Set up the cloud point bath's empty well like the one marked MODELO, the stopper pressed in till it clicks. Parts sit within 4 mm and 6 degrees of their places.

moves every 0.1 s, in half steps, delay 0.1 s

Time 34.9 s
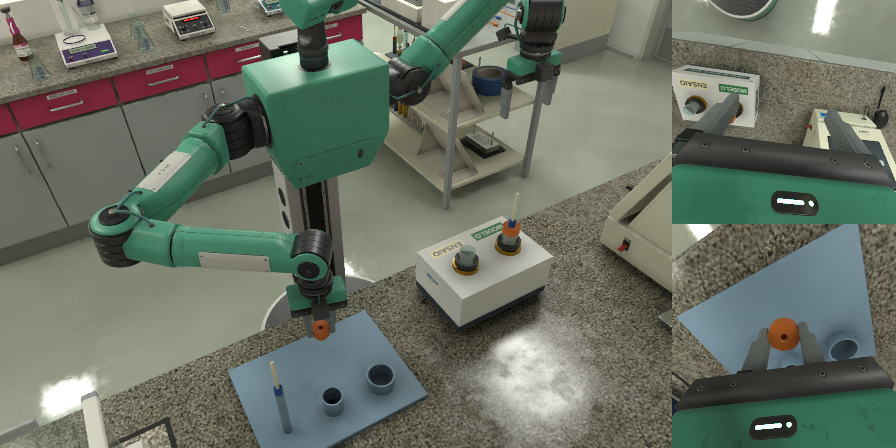C539 R480715430500600500598500522036e388658444 L597652532500600500590500544110e608599625

R583460541e577480481
R584462542e583482484
R587462542e588484487
R586464544e590484491
R584466542e589482497
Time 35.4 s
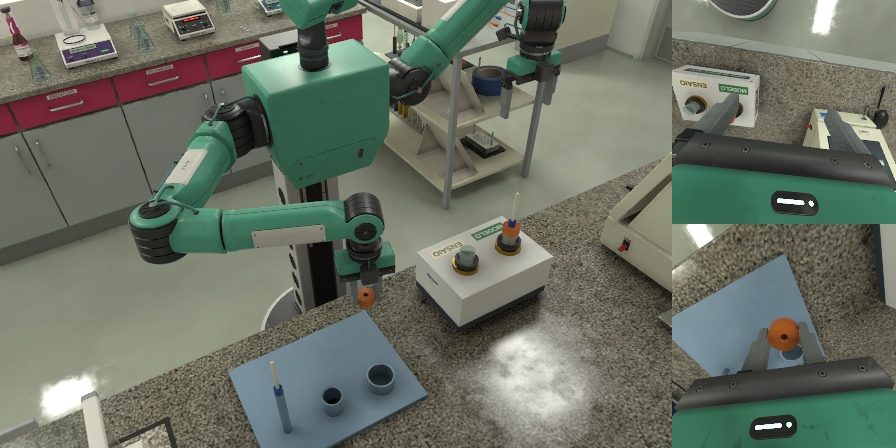C539 R504704441500600500598500522036e411652439 L597652532500600499590500544110e608599625

R584468542e592478503
R586470544
R587470542
R587472542
R586474544
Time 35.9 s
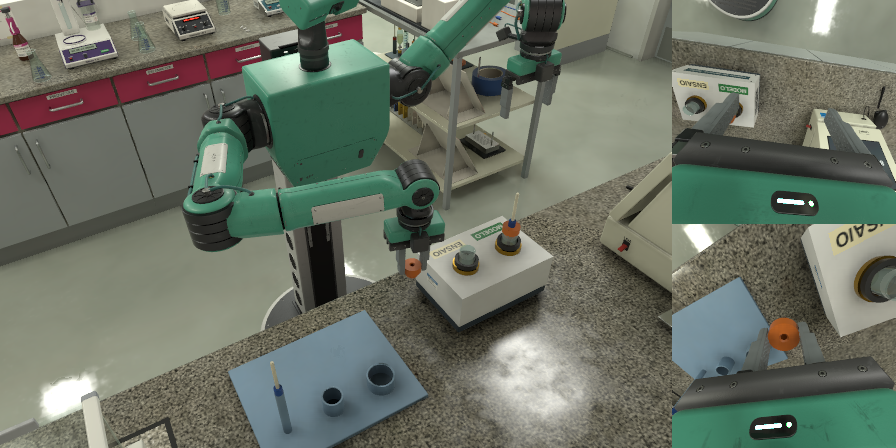C539 R529696453499600500598501522036e436646440 L597652532500600499590500544110e608600625

R586478544
R586482544500500497500
R579488539
R558500528
R533510519
